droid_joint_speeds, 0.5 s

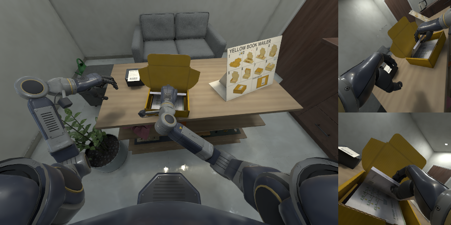R joints 2 26 -58 100 -49 -72 63, 545 15 108, 70 -4 -71, 71 -5 70, 4, tips 14 40 122, 24 59 125, 5 59 124, -10 43 56, -22 42 51. L joints 54 40 -23 101 73 -94 -37, 494 280 172, 31 -28 -91, -67 61 -42, 52, tips 15 -13 124, 23 -80 125, 6 -80 125, -10 -40 66, -22 -39 60. Torso joints 501. Base. Head 0 54. Camera 105 1 552, 58 0 -82, 0 -100 0

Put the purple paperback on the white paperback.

[0.01, -0.05, -0.03, -0.01, -0.09, 0.03, 0.04, 0.95, -0.005, -0.050, 0.022, 0.006, 0.033, 0.014, 0.000, 0.032, 0.018, 0.000, 0.000, 0.000, 0.000, 0.000, 0.000, 0.00, 0.00, 0.00, 0.00, 0.00, 0.00, 0.00, 0.46, 0.000, 0.000, 0.000, 0.000, 0.000, 0.000, 0.000, 0.000, 0.000, 0.000, 0.000, 0.000, 0.000, 0.000, 0.000, 0.000, 0.000, 0.000, 0.000, 0.00, 0.00]
